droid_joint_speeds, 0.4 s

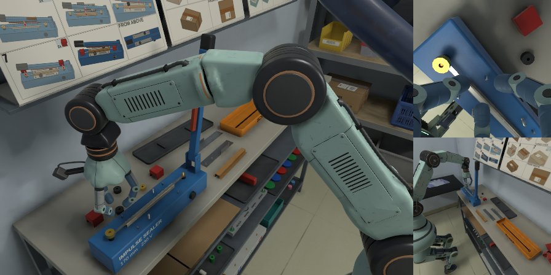R joints -23 25 76 -5 70 93, 503 209 959, 0 -1 -100, 37 -93 1, 30, tips 0 -23 146, 20 11 147, -19 11 146. Torso joints 165. Base. Camera 50 498 1489, 47 -68 -57, -82 -58 1

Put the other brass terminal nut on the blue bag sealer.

[0.34, 0.14, -0.17, 0.02, 0.01, -2.31, 0.79, 0.000, 0.000, 0.000, 0.000, 0.000, 0.000, 0.000, 0.000, 0.000, 0.000, 0.000, 0.000, 0.000]
